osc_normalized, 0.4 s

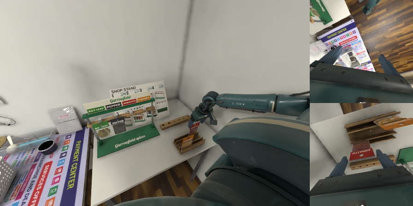R 324 -515 127, 17 -3 -99, 19 98 0, 86. L 336 318 553, 0 0 -100, -68 73 1, 110. Base. Head -35 35. Camera 101 -50 604, 67 -46 -58, -57 -82 0

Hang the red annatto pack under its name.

[-0.002, -0.001, -0.005, 0.000, 0.000, 0.000, -0.20, 0.000, 0.000, 0.000, 0.000, 0.000, 0.000, -1.00, 0.000, 0.000, 0.000, 0.000, 0.000]
